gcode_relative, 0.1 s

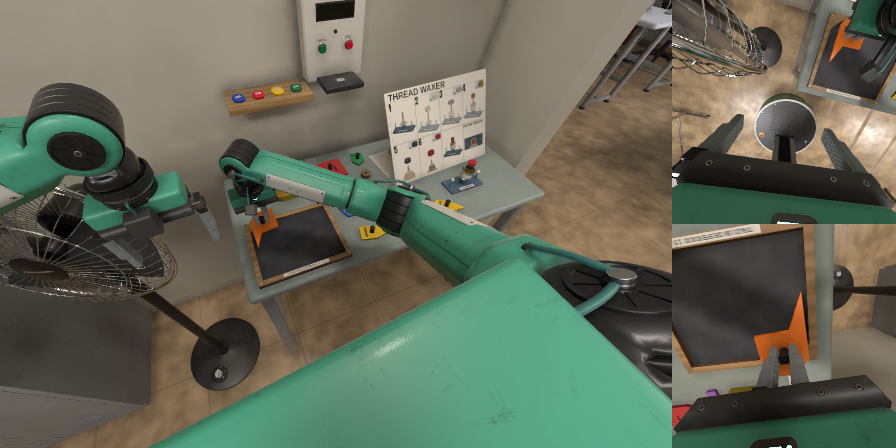R 637 -50 78, 1 -1 -100, 2 100 -1, 14. L 454 98 296, 0 0 -100, 0 -100 0, 110. Camera 124 -31 659, 55 -27 -79, -44 -90 0

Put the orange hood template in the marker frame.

T1 G91 G1 X0.1 Y0.9 Z-7.4 A-0.1 B0.1 C-0.5 S0.0
T2 G91 G1 X0.0 Y0.1 Z0.0
